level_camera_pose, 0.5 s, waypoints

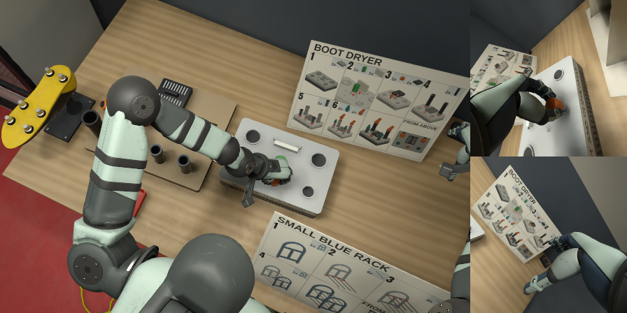R 453 750 287, 0 100 0, 24 0 97, 81, tips 13 -10 103, 18 89 104, 3 90 105, -11 90 102. L 117 1007 306, 1 100 1, -98 1 -20, 22, tips 12 -22 104, 19 -55 105, 4 -58 105, -8 -36 47. Base. Camera 1124, 1 94 35, 100 -1 0
R613688322500600500524500597081t500500500i500500500m500500500r500500500 L529752327501600501402501480022t500500500i500500500m500500500r500500500 B500500500

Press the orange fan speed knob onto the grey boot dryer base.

L529752327501600501402501480007t501483495i499507498m500511496
